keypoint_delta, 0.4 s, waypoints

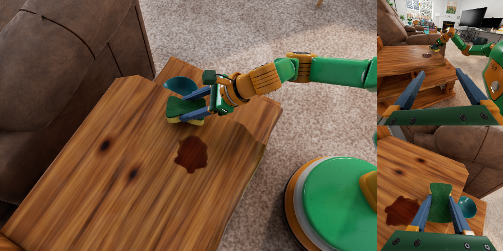R -34 668 344, -72 69 8, 10 -2 99, 41. L 299 569 -5, -57 27 77, 76 -18 62, 80. Camera 1316, -4 91 41, 100 4 0

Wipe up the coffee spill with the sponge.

R495525484499497500497499491 L501500500500499500500499500
